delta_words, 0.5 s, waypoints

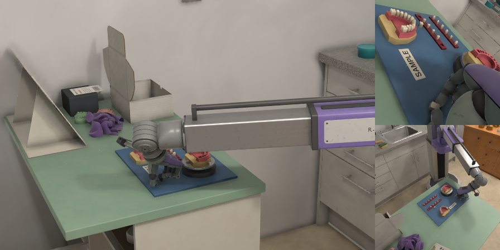R -97 808 1588, -12 99 7, 55 0 84, 0, tips 17 36 104, 20 56 104, 7 34 78, -8 30 71, -17 31 64. Base. Camera 812, -1 37 93, 100 2 0

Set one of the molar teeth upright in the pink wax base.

R up 8 open 1t500501499i500497499m500500500r500500499l501500501 B500500500
